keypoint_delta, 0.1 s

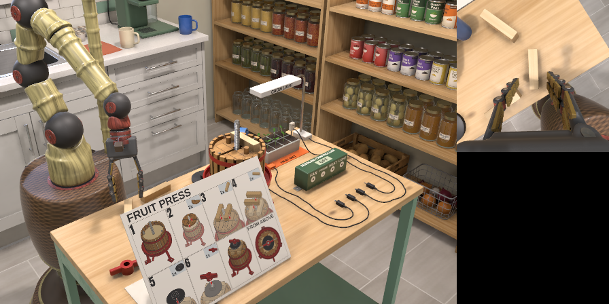R -328 886 1290, 6 95 -31, -99 1 -17, 67. Base. Camera 948, 0 50 87, 100 1 0

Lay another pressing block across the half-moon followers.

R500506498499501501499501500 B500500500
